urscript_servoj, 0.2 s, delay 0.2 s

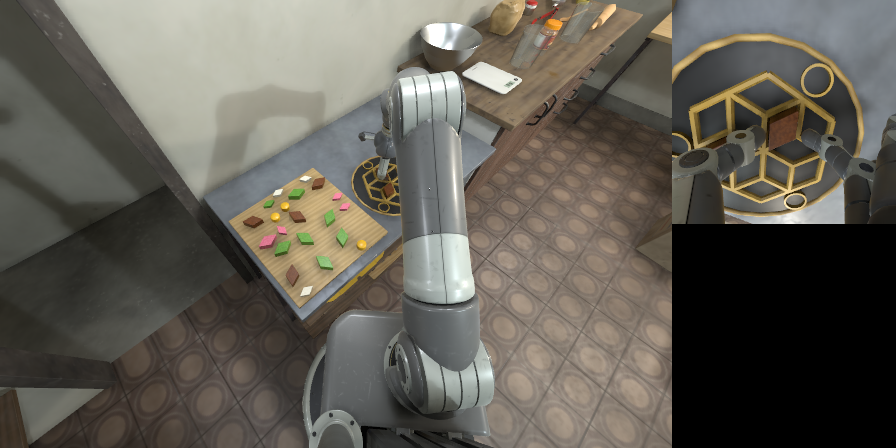R joints -11 51 -12 77 -4 59 -9, 733 34 49, 5 -1 -100, 98 -19 5, 41, tips 0 -33 176, 30 117 164, 0 31 178, -30 114 165. Torso joints 728. Camera 10 161 784, 53 4 -84, 7 -100 0
servoj([-0.1849, 0.8847, -0.2095, 1.3459, -0.0762, 1.0268, -0.1485])
rq_move(187)
set_thumb([0.000, -0.033, 0.176])
set_index([0.030, 0.117, 0.164])
set_middle([0.000, 0.031, 0.178])
set_ring([-0.030, 0.114, 0.165])
set_torso([0.728])

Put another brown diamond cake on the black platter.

servoj([-0.2559, 0.8011, -0.2003, 1.3786, -0.1275, 1.0853, -0.1630])
rq_move(182)
set_thumb([0.000, -0.034, 0.176])
set_index([0.030, 0.124, 0.158])
set_ring([-0.030, 0.124, 0.158])
